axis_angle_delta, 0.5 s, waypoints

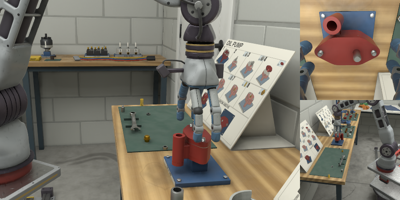R 416 -532 112, 1 -1 -100, 81 59 0, 116, tips 19 -64 147, 18 68 147, -18 68 147, -18 -68 147. Camera -215 -723 343, 87 42 -26, 44 -90 2

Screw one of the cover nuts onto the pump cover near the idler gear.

position: 4.6 3.5 2.8; rotation: -0.95 -0.25 0.17 6.3; gripper: 8.8; thumb: 0.0 1.1 0.0; index: 0.0 -2.0 -0.1; middle: 0.0 -2.0 -0.1; ring: 0.0 2.0 0.0
